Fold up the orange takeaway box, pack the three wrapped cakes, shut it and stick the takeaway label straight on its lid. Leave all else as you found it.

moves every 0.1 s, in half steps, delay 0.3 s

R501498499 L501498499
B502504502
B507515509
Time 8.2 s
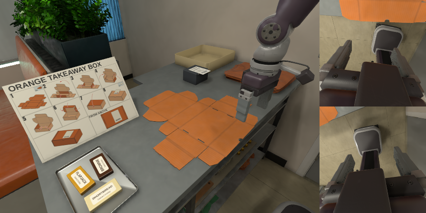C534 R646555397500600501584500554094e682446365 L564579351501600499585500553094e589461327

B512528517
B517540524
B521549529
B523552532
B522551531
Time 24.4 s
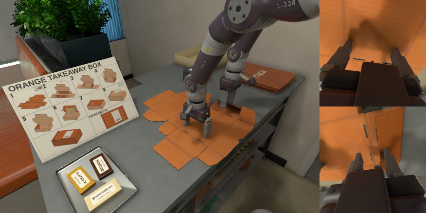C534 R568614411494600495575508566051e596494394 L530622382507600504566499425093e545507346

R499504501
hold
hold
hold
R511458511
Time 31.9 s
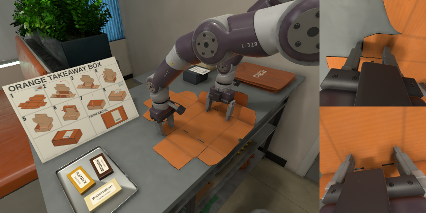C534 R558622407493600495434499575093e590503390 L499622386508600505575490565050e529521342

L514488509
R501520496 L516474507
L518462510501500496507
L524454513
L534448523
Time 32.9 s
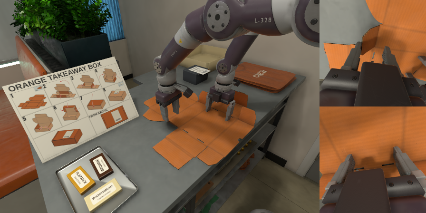C534 R558622407494600496435499576093e589504390 L506607393507600505576492565051e534509345

L551558540
L531570523
L514556514
L506536506
L501520501
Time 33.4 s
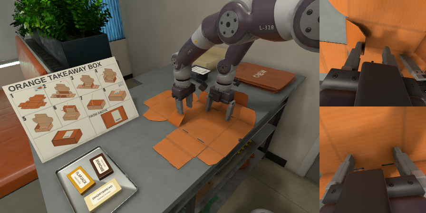C534 R558622407494600496435499576093e590504390 L522613405508600504576492565050e543514352

L499500499
L492458494
L483418486
L473408467
L464424446
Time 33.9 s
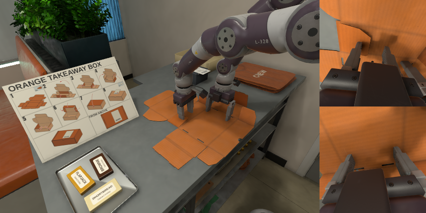C534 R558622407494600496435499576093e589503390 L523618406508600505575491565050e544522353

L454450428
L447476415
L448490405
L460498402
L498514407
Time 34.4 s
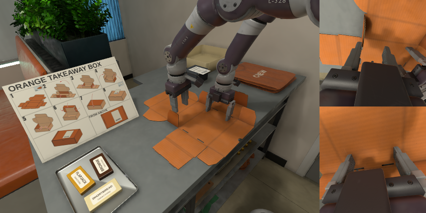C534 R558622407494600496435499576093e589504390 L513600393508599506575490565050e540501346

L535530413
L559538420
L566540424
L567542426
L567542426
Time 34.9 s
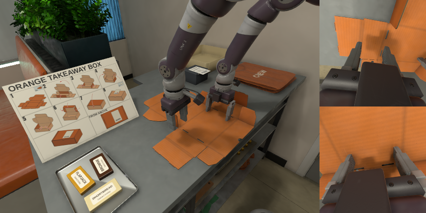C534 R558622407494600496435499576093e590504390 L512604369508599506575490565050e535492335

L566542427
L563540433
L537524458
L514508483
hold
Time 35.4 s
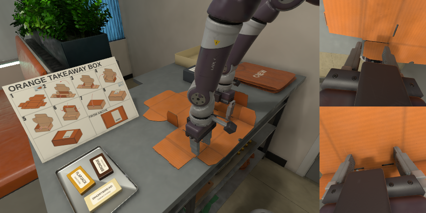C534 R558622407494600496435499576093e589504390 L530615349508600506575490565050e538491330

hold
hold
hold
L500500503
L499500504
L499500504
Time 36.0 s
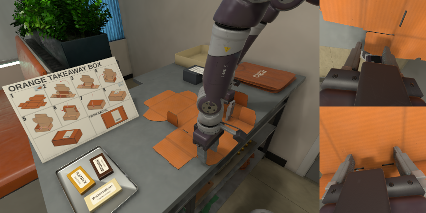C534 R558622407494600496435499576093e589503390 L533617345508600505575490565050e540492328

hold
hold
L499514504
L497528506
L501530504
L506522506
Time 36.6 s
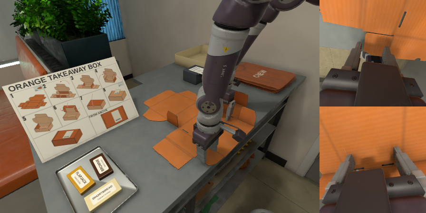C534 R558622407494600496435499576093e589504390 L533617346508600505575490565050e540492328

L511510511
L515506516
L514504514
L511500511
L510488513
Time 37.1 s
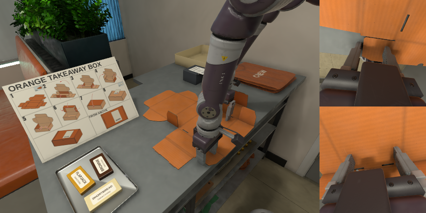C534 R558622407494600496435499576093e589504390 L533622347507600505575491565052e540497331

L508474514
L508460517503502497506
L513452521
L525446531
L536446543
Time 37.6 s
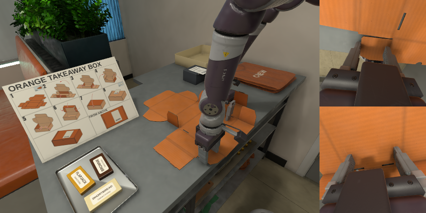C534 R558622407495600496434499575093e589504390 L535620347507600504575492566054e541495332

L552460556
L562480563
L566508567
L562534563504502496510
L546558550503502494500
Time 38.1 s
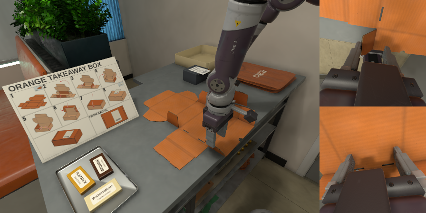C534 R559622407494600496434499575094e589504390 L542606354506600503575493566051e549482334

L527572530
L511556517504502496490
L503534506
L500516503
L499500501
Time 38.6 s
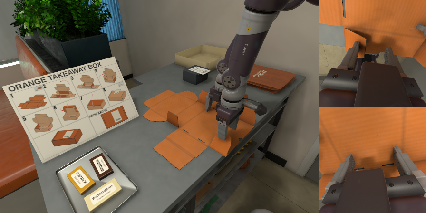C534 R559622407494600496434499575094e590503390 L556615366507600504576492565060e558491344

L492460494
L483422486
L466412480
L446424471
L425452464
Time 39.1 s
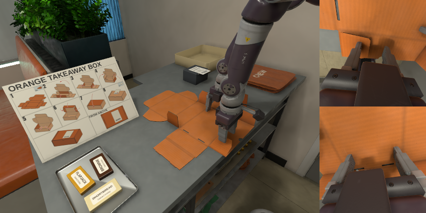C534 R559622407494600496434499575094e589503390 L556616367509600505576490564050e558492343

L410476460
L403490458
L401500460
L404518468497500503500
L405536478
